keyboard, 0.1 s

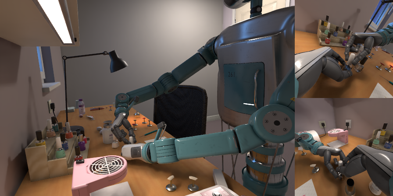R -83 285 661, 54 73 -43, -62 -1 -78, 3, tips 21 33 124, 16 57 124, 7 46 62. L -76 322 655, -9 47 88, 100 0 10, 11, tips 20 -28 124, 17 -64 125, 7 -45 63. Camera 339, -1 17 99, 100 5 0

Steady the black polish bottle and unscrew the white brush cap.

R> q2 x3 L> x11 thumb -1 0 0
